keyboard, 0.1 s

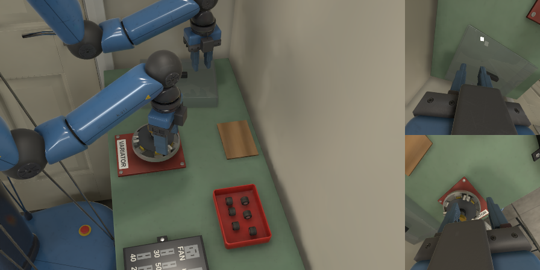R -59 781 644, 0 100 0, -31 0 -95, 60. L 23 798 944, 0 100 0, -93 0 -36, 28. Base. Camera 908, 3 76 64, 100 -3 0

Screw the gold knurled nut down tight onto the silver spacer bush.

R> d9 r1 s14 q10
